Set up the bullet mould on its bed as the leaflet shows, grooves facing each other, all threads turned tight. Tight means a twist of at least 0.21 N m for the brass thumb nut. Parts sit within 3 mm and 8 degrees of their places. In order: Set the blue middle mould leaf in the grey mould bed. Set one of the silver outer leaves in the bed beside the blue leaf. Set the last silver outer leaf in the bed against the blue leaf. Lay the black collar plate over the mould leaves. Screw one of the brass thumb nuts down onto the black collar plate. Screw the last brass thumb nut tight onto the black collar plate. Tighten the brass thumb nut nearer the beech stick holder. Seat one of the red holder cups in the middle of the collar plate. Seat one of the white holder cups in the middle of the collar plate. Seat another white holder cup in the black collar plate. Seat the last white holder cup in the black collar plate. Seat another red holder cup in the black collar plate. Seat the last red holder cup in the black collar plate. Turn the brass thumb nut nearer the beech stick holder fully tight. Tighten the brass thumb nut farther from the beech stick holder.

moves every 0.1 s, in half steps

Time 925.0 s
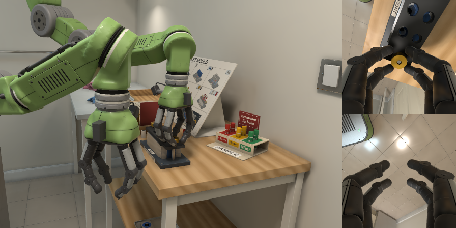C516 R475570370500600500594500466028t518478647i518522647m482522647r482478647e406534393 L505570433500600500564500577018t519517647i518483647m482483647r482517646e438511472

L499498502500382500500
L499498504500382500500
L497498503500382500500
L498498501500384500500
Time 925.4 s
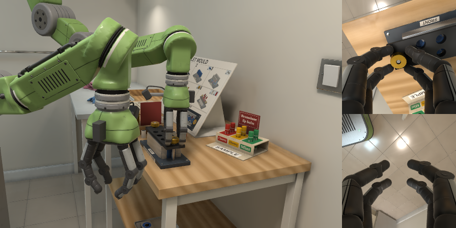C516 R475571370500600500594500466028t518478647i518522647m482522647r482478647e406534393 L505570433500600500481500598018t519517647i518483647m482483647r482517646e438513472

L498498501500382500500
L497500503500382500500t500497500i500503500m500503500r500498500
L499498502501382498500t500495500i500505500m500505500r500496500
L499498502501382498500t500495500i500505500r500496500
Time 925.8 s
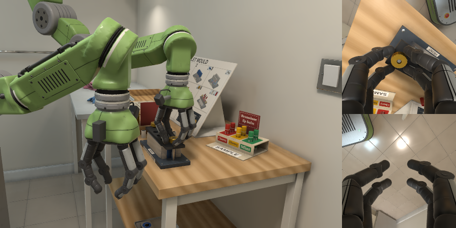C516 R475570370500600500594500466028t518478647i518522647m482522647r482478647e406534393 L505570433500600500412500548012t519514647i518486647m482486647r482515646e439515472

L498498501500384500500t500495500i500505500m500505500r500496500
L498498501498392499500t500495500i500505500m500505500r500495500
L497498503498432499500t500495500i500505500m500505500
L497498503500474500500t500500499i500505500m500505500r500495500
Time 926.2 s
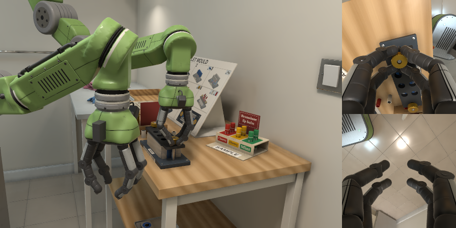C516 R475571370500600500594500466028t518478647i518522647m482522647r482478647e406534393 L505570433500600500401500489003t519509647i518490647m482490647r482511646e439516472

Lt500501500i500505500m500506500r500495500
Li500501500r500495500
L497500503500508500500t500499500i500503499m500502499r500499500
L497500503500548500500t500494497i500510495m500509495r500492496
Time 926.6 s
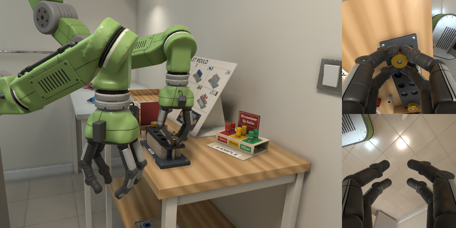C516 R475571370500600500594500466028t518478647i518522647m482522647r482478647e406534393 L505570433500600500401500488002t519510647i518492647m482494647r482508647e439515472

L498500501500592500500t500489495i500517491m500516491r500485492
L498498501500614500500t500488494i500519490m500517490r500483490
L497498503500616500500t500489495i500519490m500518490r500482490
L497498503498616499500
